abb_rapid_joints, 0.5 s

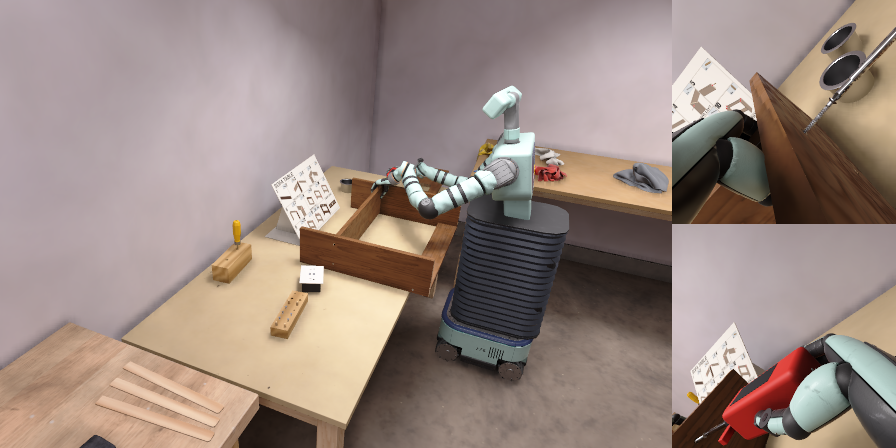R joints 33 13 6 80 106 -54 29, 624 -127 852, 10 99 1, 99 -10 0, 37, tips 13 15 104, 17 64 105, 3 63 105. L joints 59 36 -42 98 49 -94 85, 623 116 827, 15 0 -99, -99 0 -15, 12, tips 11 -27 104, 16 -51 105, 3 -52 104. Torso joints 174. Base. Camera 27 2137 1787, 33 -82 -47, -92 -39 4
T_ROB_R: MoveAbsJ [33.1,13.1,6.5,80.0,106.1,-54.5,28.6], vmax, fine, tool0;
T_ROB_R: g_MoveTo 36.5;
T_ROB_R: Set_thumb [12.9,14.5,104.3];
T_ROB_R: Set_index [16.8,64.1,105.2];
T_ROB_R: Set_middle [3.1,63.3,104.9];
T_ROB_L: MoveAbsJ [59.1,36.4,-42.3,98.1,48.9,-94.3,84.9], vmax, fine, tool0;
T_ROB_L: g_MoveTo 12.2;
T_ROB_L: Set_thumb [11.4,-26.7,103.9];
T_ROB_L: Set_index [16.4,-51.2,105.1];
T_ROB_L: Set_middle [2.8,-51.9,104.4];
Set_torso [173.6];
Set_base [0.0,0.0,0.0];

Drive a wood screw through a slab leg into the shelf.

T_ROB_R: MoveAbsJ [33.0,12.7,6.2,80.1,105.8,-54.1,28.5], vmax, fine, tool0;
T_ROB_R: g_MoveTo 21.9;
T_ROB_R: Set_thumb [15.5,43.5,95.3];
T_ROB_R: Set_index [16.7,54.9,104.1];
T_ROB_R: Set_middle [3.8,49.4,100.6];
T_ROB_L: MoveAbsJ [59.1,36.6,-42.2,98.4,49.1,-94.6,85.0], vmax, fine, tool0;
T_ROB_L: g_MoveTo 0.0;
T_ROB_L: Set_thumb [19.4,-68.9,75.9];
T_ROB_L: Set_index [16.6,-19.5,85.2];
T_ROB_L: Set_middle [4.2,-35.5,95.4];
Set_base [-0.1,-0.1,0.0];
